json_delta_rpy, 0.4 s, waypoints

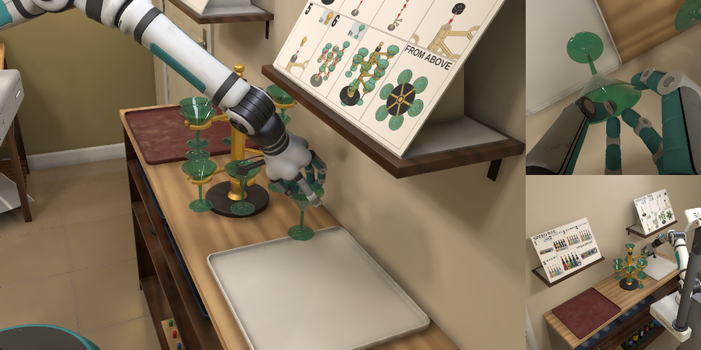R 794 -269 1038, 56 20 -80, 76 28 59, 13, tips 0 -6 145, 44 -14 147, 11 15 147, -11 15 147, -44 -15 147. Base. Camera 465 -1159 1587, 22 85 -49, 97 -23 4

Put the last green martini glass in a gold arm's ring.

{"arm": {"position": {"x": -62.9, "y": 10.7, "z": 67.6}, "rotation": {"roll": 0.2, "pitch": 0.4, "yaw": -0.1}, "index": {"index_x": -5.8, "index_y": 0.7, "index_z": -1.0}, "middle": {"middle_x": 0.6, "middle_y": 0.7, "middle_z": 0.5}, "ring": {"ring_x": -0.5, "ring_y": 0.7, "ring_z": 0.5}, "little": {"little_x": 5.8, "little_y": 0.8, "little_z": -1.0}}, "base": {"forward": 0.0, "left": -0.2, "turn_left": 0.0}}
